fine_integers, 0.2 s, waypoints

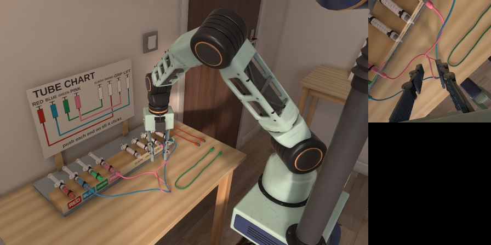R 460 74 123, -1 1 -100, -60 -80 -1, 32. Base. Camera -118 660 781, 53 -66 -53, -76 -64 4
46035,7445,12312,-29680,9942,168,3157,0,0,0

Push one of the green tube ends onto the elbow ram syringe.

44274,1574,12143,-28635,12758,187,3157,-3,2,0
